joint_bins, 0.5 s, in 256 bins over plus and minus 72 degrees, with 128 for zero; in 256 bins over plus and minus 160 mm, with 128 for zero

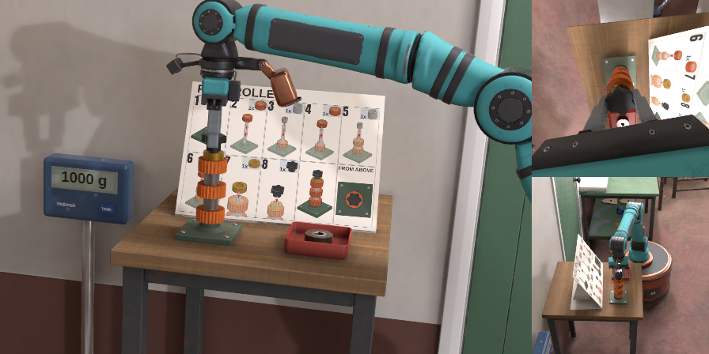R joints -12 28 56 0 95 162, 905 184 194, 0 0 -100, 51 -86 0, 42. Base. Camera -6 1515 528, 49 -83 -24, -85 -52 6

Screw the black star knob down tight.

128 128 128 128 128 129 74 128 128 128
